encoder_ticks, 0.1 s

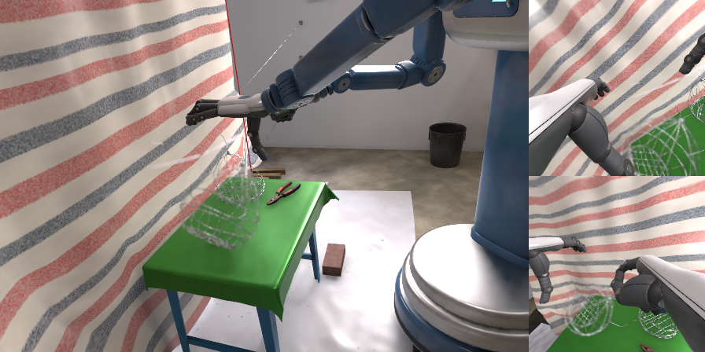R joints -26 20 8 126 -2 -34 72, 596 -382 344, 66 35 -67, 66 -69 29, 0, tips 47 110 134, 41 156 172, 7 57 91, -14 54 83, -31 53 77. L joints 84 2 -120 77 -6 -27 109, 801 -288 372, 34 -33 -88, -59 66 -47, 136, tips 21 48 152, 30 -180 152, 5 -181 153, -18 -181 148, -43 -174 123. Torso joints 442. Camera 1090 710 741, -33 -84 -43, -90 41 -12
1756,2278,2142,3480,2030,1656,2867,0,47,110,134,41,156,172,7,57,91,-14,54,83,-31,53,77,3004,2075,679,2924,1981,1745,3288,136,21,48,152,30,-180,152,5,-181,153,-18,-181,148,-43,-174,123,442

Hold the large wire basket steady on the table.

1757,2277,2142,3479,2031,1656,2866,0,47,110,134,41,156,172,7,57,91,-14,54,83,-31,54,77,3003,2075,680,2923,1980,1746,3287,136,21,49,152,30,-181,152,5,-180,153,-18,-181,148,-44,-176,120,416
